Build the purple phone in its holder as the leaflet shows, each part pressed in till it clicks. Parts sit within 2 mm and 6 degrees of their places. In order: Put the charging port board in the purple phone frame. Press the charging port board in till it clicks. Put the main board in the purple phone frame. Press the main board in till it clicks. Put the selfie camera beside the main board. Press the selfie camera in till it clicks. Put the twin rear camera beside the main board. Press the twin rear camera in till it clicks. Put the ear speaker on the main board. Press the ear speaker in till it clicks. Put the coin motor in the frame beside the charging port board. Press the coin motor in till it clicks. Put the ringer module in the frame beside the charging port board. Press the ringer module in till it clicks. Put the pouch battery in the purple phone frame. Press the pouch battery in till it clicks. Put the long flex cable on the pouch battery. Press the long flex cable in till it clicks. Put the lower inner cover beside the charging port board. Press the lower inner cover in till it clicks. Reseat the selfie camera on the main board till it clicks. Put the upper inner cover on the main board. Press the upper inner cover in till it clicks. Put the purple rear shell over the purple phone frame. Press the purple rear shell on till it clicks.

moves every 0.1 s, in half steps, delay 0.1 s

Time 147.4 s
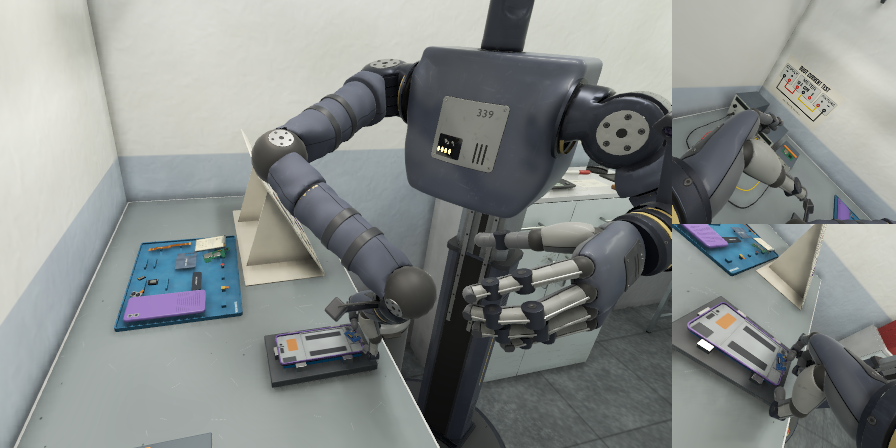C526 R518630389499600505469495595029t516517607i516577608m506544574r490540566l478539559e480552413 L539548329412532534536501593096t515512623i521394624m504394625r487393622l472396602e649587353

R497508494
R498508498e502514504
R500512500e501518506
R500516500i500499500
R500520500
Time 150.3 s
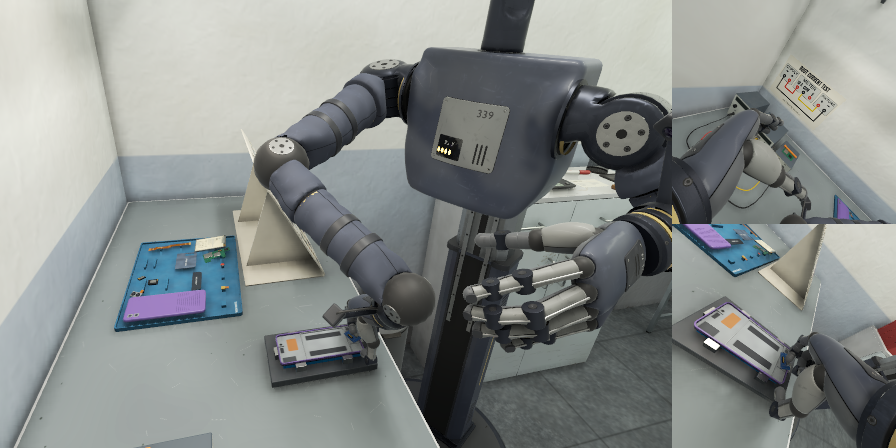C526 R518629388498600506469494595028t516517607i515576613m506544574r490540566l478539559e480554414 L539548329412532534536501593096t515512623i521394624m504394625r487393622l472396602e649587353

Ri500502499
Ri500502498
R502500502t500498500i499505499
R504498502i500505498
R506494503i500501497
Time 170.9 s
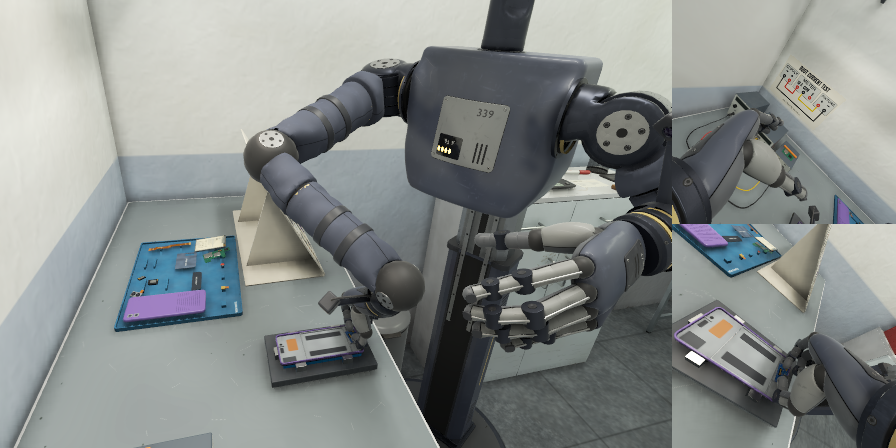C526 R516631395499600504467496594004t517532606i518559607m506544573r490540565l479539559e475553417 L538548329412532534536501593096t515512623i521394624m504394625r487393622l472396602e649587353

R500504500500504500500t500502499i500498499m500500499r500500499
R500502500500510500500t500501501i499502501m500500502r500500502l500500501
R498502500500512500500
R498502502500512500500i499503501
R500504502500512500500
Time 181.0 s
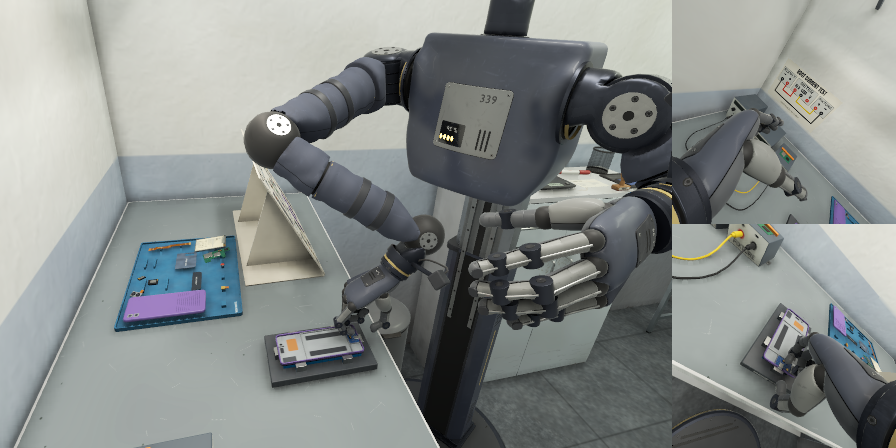C526 R520630396500600500404500473016t517525606i517570609m506543574r490540566l479539559e476544415 L539542329412532534536501593096t515512623i521394624m504394625r487393622l472396602e649581353

R490478499500504500500t500501499i501496498m500500499r500500499
R476460500496512500500t500503499i501495498m500500497r500500497l500500498
R444452501488528503500t500499500i500499500m499500500r499500500l501500500
R413454505477542506500t500501500i500498500m500500499r500500499l500500499
R399466509467552507500t500501501i499500501m500500502r500500502l500500501
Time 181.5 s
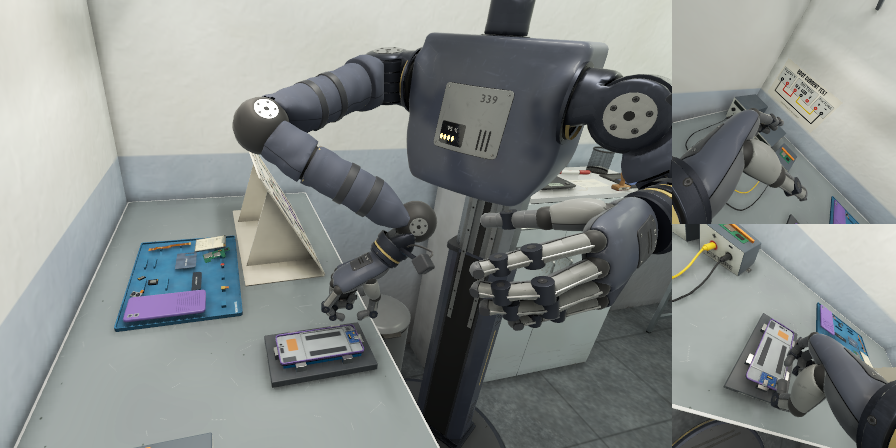C526 R508620396497600491400496492012t517527606i518565607m506543573r490540565l479539559e468538422 L539542329412532534536501593096t515512623i521394624m504394625r487393622l472396602e649581353

R399480511459560509500t500501500i500498500m500500501r500500501
R404488514457562510500t500504499i500496499m500500498r500501498l500501499
R410492514457562508500t500501500i500501500m500500501r500500501l501500501e470502552
R410496518457562504500r500500501e472494552
R408496522460564503500e469498564
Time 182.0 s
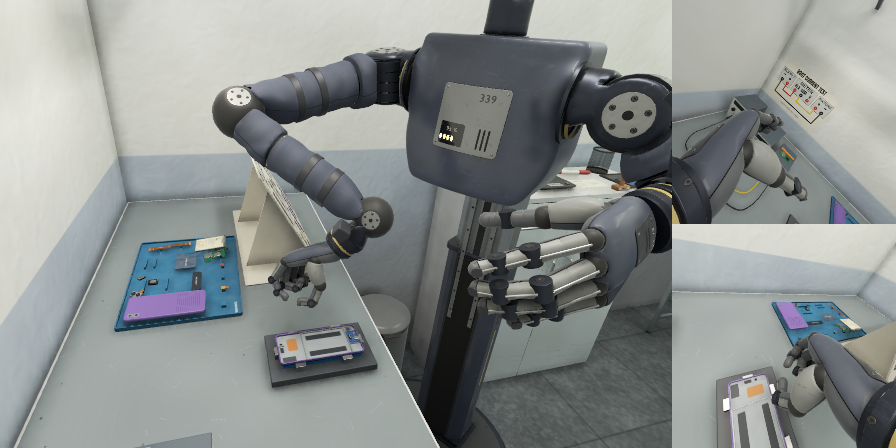C526 R481616398476589461413499550009t517530606i518564607m506543574r490540566l479539559e456537438 L539542329412532534536501593096t515512623i521394624m504394625r487393622l472396602e649581353

R403496530466568495500t500499500
R402498538473568488500
R406498546475568482500
R411498553478570478500
R421500557480570478500
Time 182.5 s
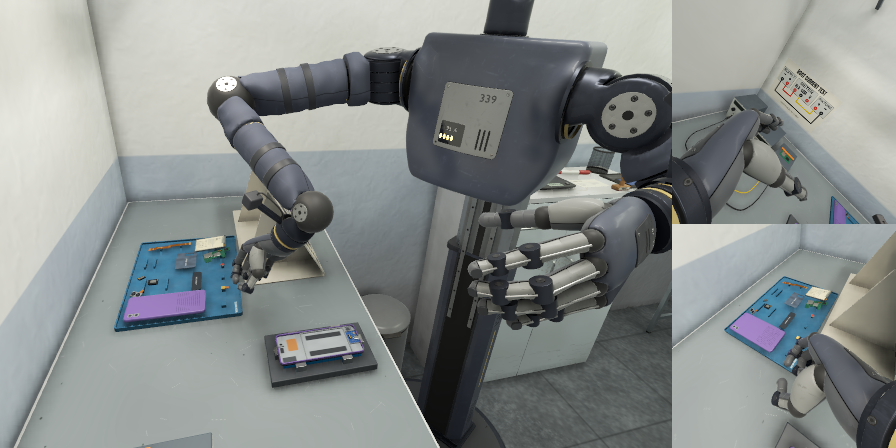C526 R452615411458582462470527591010t517529606i518565608m506543575r490540566l479539560e448536464 L538542329412532534536501593096t515512623i521394624m504394625r487393622l472396602e649581353

R430502562482568478500
R440504567488568475500
R448504568493568469500
R456504567499566464500e503490556
R464506569505564460500e503488540
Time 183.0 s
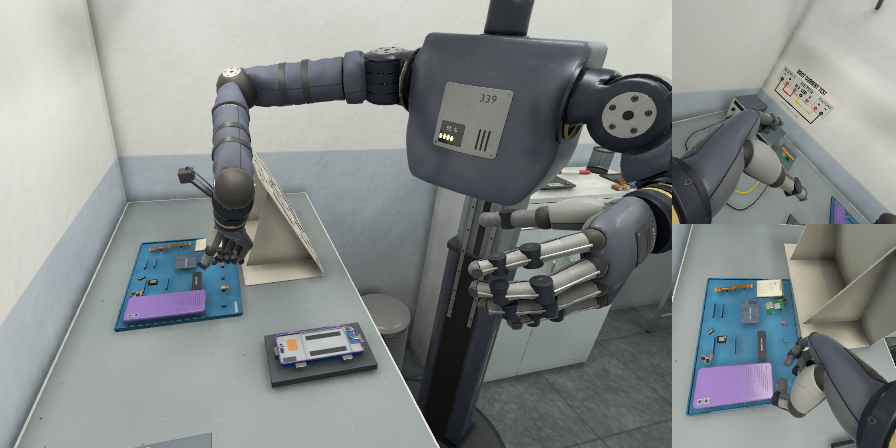C526 R439616428461590480533533588010t517529606i518565608m506543575r490540566l479539560e448534485 L539542329412532534536501593096t515512623i521394624m504394625r487393622l472396602e649581353

R470508570508562458500e503496530
R474512574510560455500e506508529
R477516582512558453500
R480524589512556453500
R486534595510552459500
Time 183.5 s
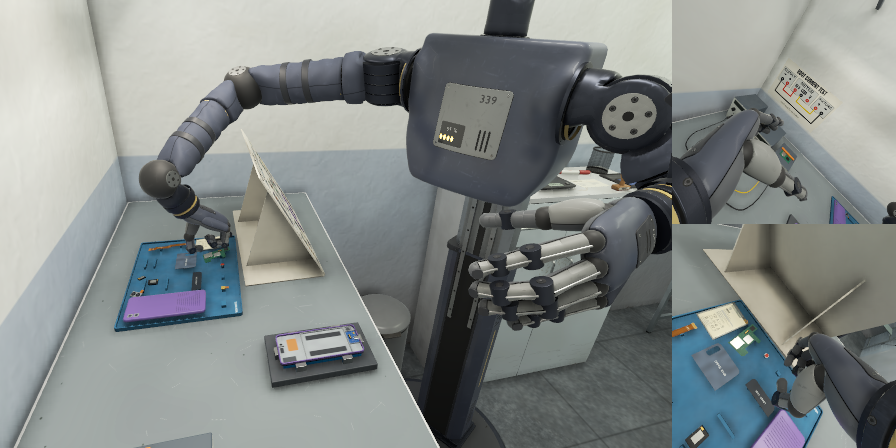C526 R433622453502600503586497551010t517529606i518565608m506543575r490540566l479539560e449536492 L538542329412532534536501593096t515512623i521394624m504394625r487393622l472396602e649581353

R490544590507544468500
R495548564504528482500
R499542534503514494500
R501524512502506498500
R500506502500502500500
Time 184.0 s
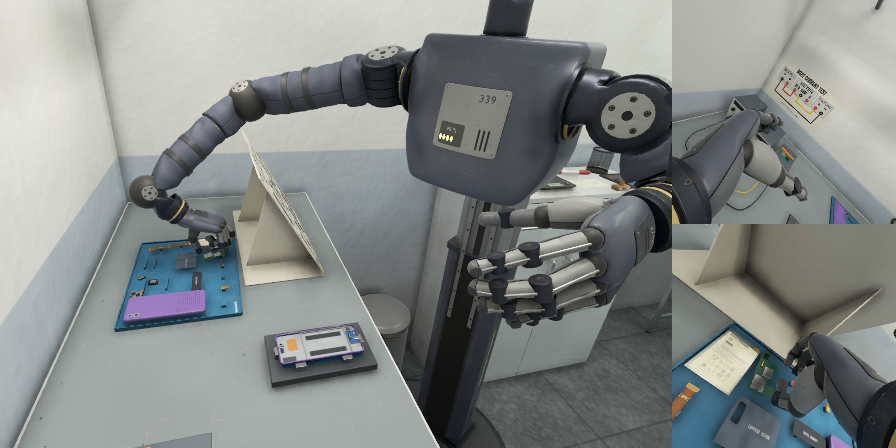C526 R432631465516599504593484533010t517529606i518565608m506543575r490540566l479539560e451543493 L538542329412532534536501593096t515512623i521394624m504394625r487393622l472396602e649581353

hold
hold
R501506506500494500500
R501514510500488498500
R501522510500488498500
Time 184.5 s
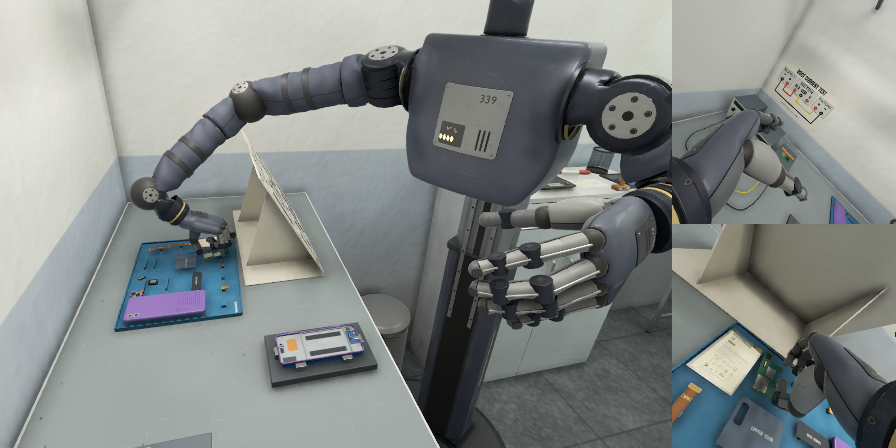C526 R432632467516599504591484538010t517529606i518565608m506543575r490540566l479539560e451544492 L539542329412532534536501593096t515512623i521394624m504394625r487393622l472396602e649581353

R501524508500490498500
R502518504
R500510502
R500504500
hold
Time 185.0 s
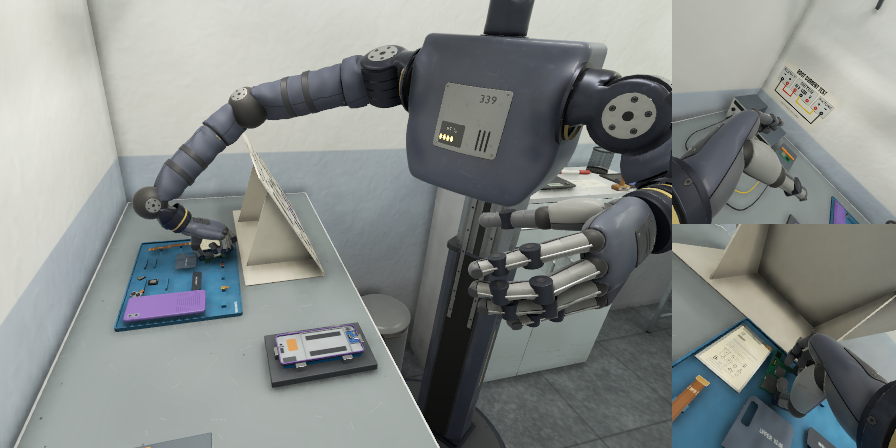C526 R432636468516599505589483542010t517529606i518565608m506543575r490540566l479539560e451546490 L539542329412532534536501593096t515512623i521394624m504394625r487393622l472396602e649581353

Ri500499500
Rt500500501
Rt500503501i500496500
Rt500504501i500495501
hold
Rt500503500i501495500
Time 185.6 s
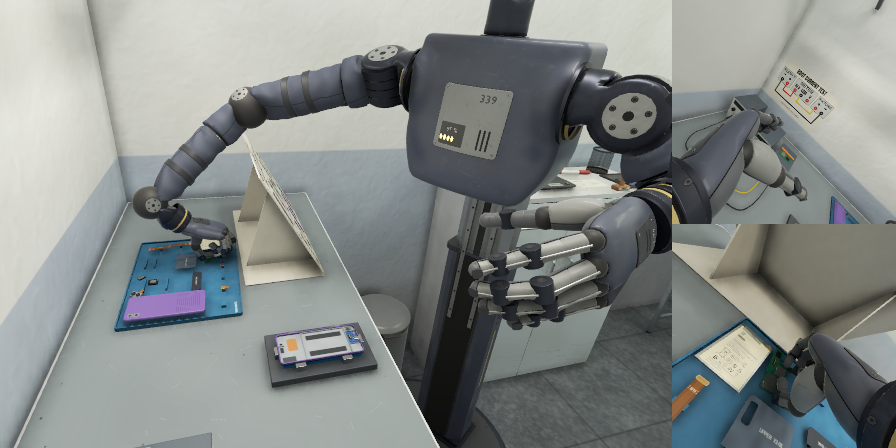C526 R432636468516599505589483542006t517532606i518562608m506543575r490540566l479539560e451546490 L539542329412532534536501593096t515512623i521394624m504394625r487393622l472396602e649581353

Rt500498500i501495500
Rt500497500i501495500
Rt500500499i500498499m500500499r500500499l500500499
Rt500503499i500497498m500500497r500500497l500500498
Rl500500497
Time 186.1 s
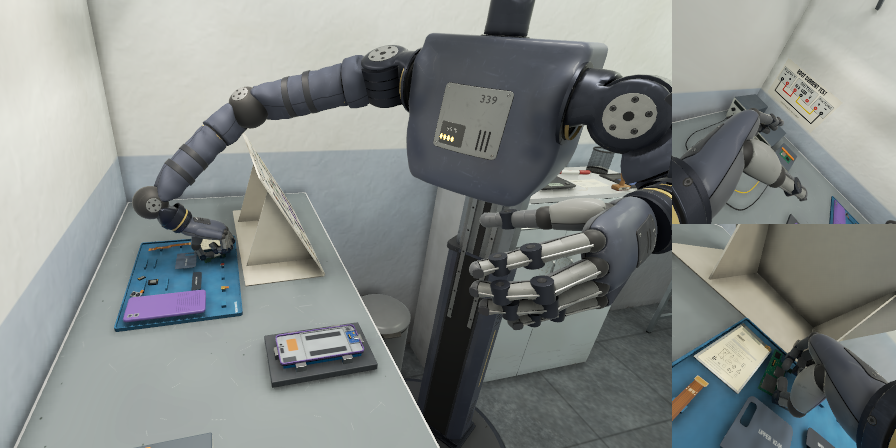C526 R433636468516599505589483541004t518531606i518558608m506543574r490540565l479539559e451546490 L539542329412532534536501593096t515512623i521394624m504394625r487393622l472396602e649581353

Rt500504499i500496498m500500497r500500497
Ri501495498m500500497r500500497l501500497
R502500500m500500497r500500497
R502494500m500500497r500500497l501501498
R502484500m500500497r500500497l500500498
